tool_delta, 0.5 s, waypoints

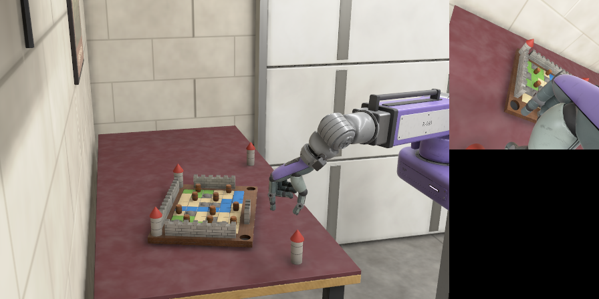R 142 541 1182, 0 100 0, -92 0 39, 22, tips 15 19 122, 15 76 123, 6 36 86, -9 32 78, -18 32 70. Base. Camera 672, 0 32 95, 100 1 0

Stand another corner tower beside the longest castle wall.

R521460517500500515501t500499500i500500500m500500500r500500499l500501501 B500500500
